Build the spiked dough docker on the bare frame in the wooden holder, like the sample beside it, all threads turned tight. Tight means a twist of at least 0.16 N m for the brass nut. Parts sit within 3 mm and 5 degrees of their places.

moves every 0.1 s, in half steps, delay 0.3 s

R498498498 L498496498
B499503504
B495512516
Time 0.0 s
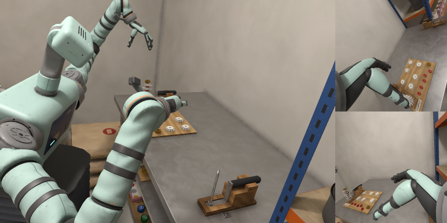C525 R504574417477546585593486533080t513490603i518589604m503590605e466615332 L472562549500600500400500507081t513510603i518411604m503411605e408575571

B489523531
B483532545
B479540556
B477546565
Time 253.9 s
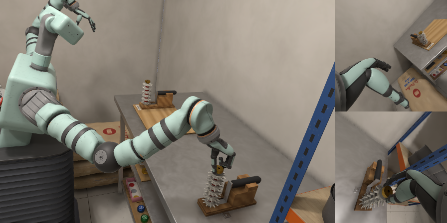C525 R550615401500600500599500485005t501527605i525551605m505537559e467614401 L388562621500600500407500462081t513510603i518411604m503411605e320575612

Rt501505499i499496499
Rt497499499i503502499
Rt495497500i504504500
Rt498495500i501506500
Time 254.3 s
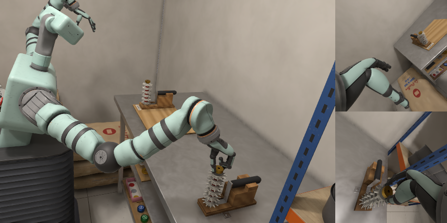C525 R550615401500600500599500485006t502526605i524552605m505537559e467614401 L388562621500600500407500462081t513510603i518411604m503411605e320575612

Rt504493500i495507500
Rt511493500i490506500
Rt513495500i488504500
Rt499501500i501500500
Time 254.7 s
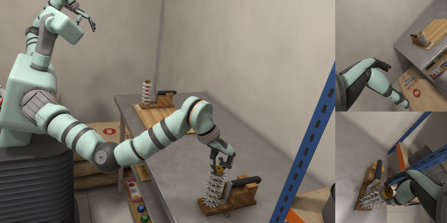C525 R550615401500600500599500485011t499522604i527556605m505537559e467614401 L388562621500600500407500462081t513510603i518411604m503411605e320575612

Rt503500500i497501500m500500503
Rt504499500i496501500m500500504
Rt506504500i493503500m500500503
Rt503507500i496497500
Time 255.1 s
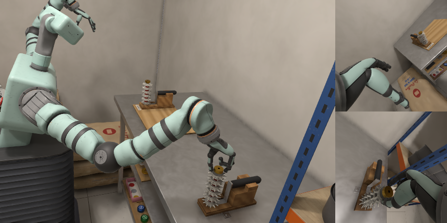C525 R550615401500600500599500485018t507518605i519561605m505537559e467614401 L388562621500600500407500462081t513510603i518411604m503411605e320575612

Rt501506500
Rt501503500i500495500
Rt500499500i500495500
Ri500495500
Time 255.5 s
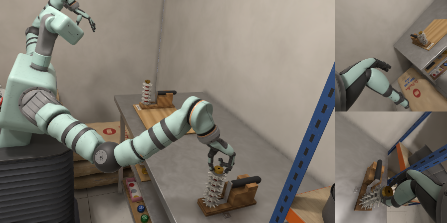C525 R550615401500600500599500485015t512522605i513561605m505537562e467614401 L388562621500600500407500462081t513510603i518411604m503411605e320575612

Rt500502499i500499500
Rt501508498i501497499m500500499
Rt501512497i501493498m500500497
Ri501492498
Ri501492498m500500497
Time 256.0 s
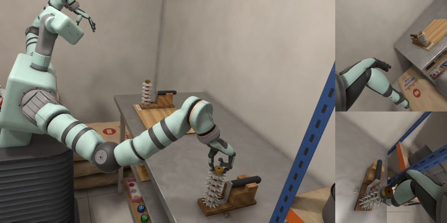C525 R550615401500600500599500485013t512522605i513557605m505537562e467614401 L388562621500600500407500462081t513510603i518411604m503411605e320575612

Rm500500497
hold
Rm500500497
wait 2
Rm500500498
hold
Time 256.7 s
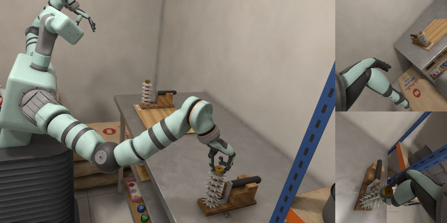C525 R550615401500600500599500485011t512523604i513557605m505537555e467614401 L388562621500600500407500462081t513510603i518411604m503411605e320575612

hold
Rm500501498
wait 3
Rt501508498m500500501
Rt500498500i500502500m500500502
Rt499495500i501505500
Rt495497500i505504500m500500502
Rt489500500i510500500m500500502
Rt486505500i513495500
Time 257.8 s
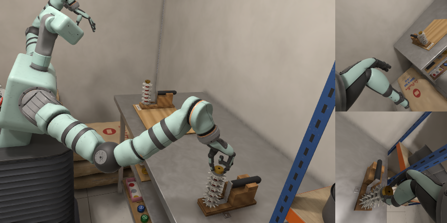C525 R550615401500600500599500485014t512522604i513558605m505538554e467614401 L388562621500600500407500462081t513510603i518411604m503411605e320575612

Rt487507500i511493500m500500502
Rt496509500i505492500
Rt504511500i498490499
Rt509512499i493488497
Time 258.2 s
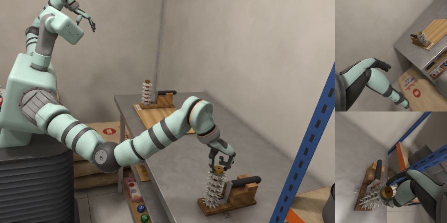C525 R550615401500600500599500485012t498522605i527557605m505538556e467614401 L388562621500600500407500462081t513510603i518411604m503411605e320575612

Rt510507500i494492498m500500501
hold
Rt510506499i495493497
Rt510506498i494493497
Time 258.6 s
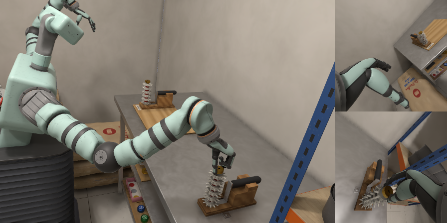C525 R550615401500600500599500485002t499529605i526551605m505538557e467614401 L388562621500600500407500462081t513510603i518411604m503411605e320575612

Rt511507498i493493497
Rt511508497i493493497
Rt512509497i494492497
Rt511510497i495491497
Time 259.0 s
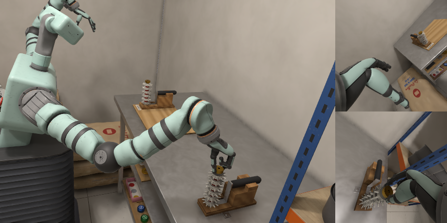C525 R550615401500600500599500485007t503526605i522553605m505538558e467614401 L388562621500600500407500462081t513510603i518411604m503411605e320575612

Rt510511497i496490497
Rt504500500i496501500
Rt503498500i498504500
Rt502496499i499505499
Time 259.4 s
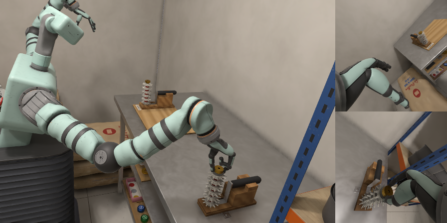C525 R550615401500600500599500485012t511522605i514556605m505538558e467614401 L388562621500600500407500462081t513510603i518411604m503411605e320575612

Rt498497499i502504499
Rt491500500i508501500
Rt485504500i514497500
Rt484508500i514493500
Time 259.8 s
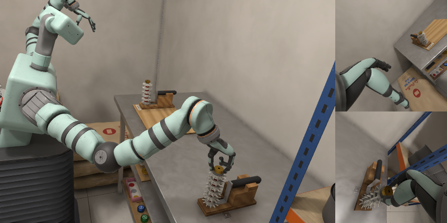C525 R550615401500600500599500485016t514520605i512560605m505538558e467614401 L388562621500600500407500462081t513510603i518411604m503411605e320575612

Rt491509500i508492500m500500501
Rt500510499i500491499
Rt508512499i495489498
Rt510511499i494489497
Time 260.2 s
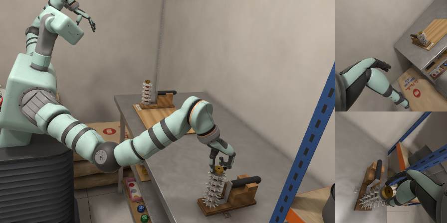C525 R550615401500600500599500485010t497524605i528555605m505538558e467614401 L388562621500600500407500462081t513510603i518411604m503411605e320575612

Rt510506500i495492498
Ri494493498
Rt510506499
Rt511506498i493493497
Rt512507498i493493497
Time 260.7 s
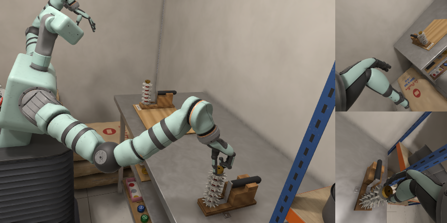C525 R550615401500600500599500485003t500529605i526551605m505538559e467614401 L388562621500600500407500462081t513510603i518411604m503411605e320575612

Rt512509497i493493497
Rt511510497i494492497
Rt510511496
Ri497490497
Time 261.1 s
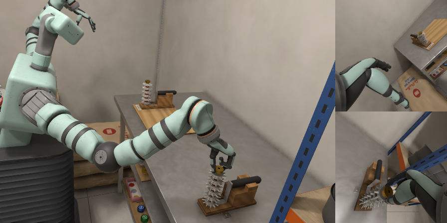C525 R550615401500600500599500485010t505524605i519555605m505538559e467614401 L388562621500600500407500462081t513510603i518411604m503411605e320575612

Rt504499500i498502500
Rt502496500i498505500
Rt500496500i501505500
Rt494498500i506503500
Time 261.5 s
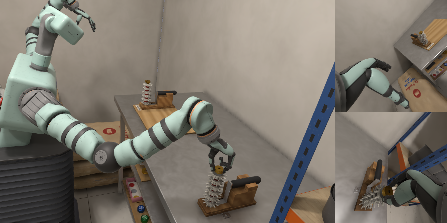C525 R550615401500600500599500485012t512522605i513556605m505538559e467614401 L388562621500600500407500462081t513510603i518411604m503411605e320575612

Rt487502500i512498500
Rt484507500i514494500
Rt488509500i510492500
Rt497510499i504492499
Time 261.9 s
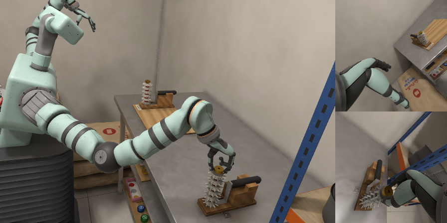C525 R550615401500600500599500485018t510519605i516561605m505538559e467614401 L388562621500600500407500462081t513510603i518411604m503411605e320575612

Rt506511499i497490498
Rt509511499i493489497
Rt510507500i494492498
hold
